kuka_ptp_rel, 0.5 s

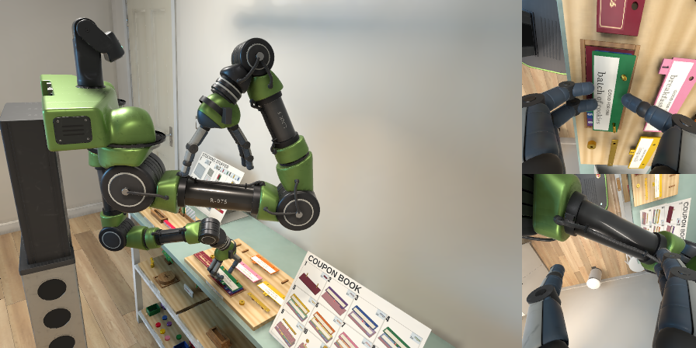R joints 29 78 129 20 115 -14, 233 -344 1450, 0 0 -100, 100 0 0, 126, tips 0 -75 146, 12 74 147, -12 74 147. L joints -36 -4 108 -28 -75 -135, 441 25 842, 1 0 -100, 99 15 1, 31, tips 0 25 129, 12 -27 132, -12 -21 130. Torso joints 651. Base. Camera -65 -999 1707, 50 79 -35, 86 -51 6

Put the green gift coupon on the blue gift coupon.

L: PTP_REL {A1 0.04, A2 -0.07, A3 -1.03, A4 -0.12, A5 0.99, A6 0.51}
L: GRIP(16.5)
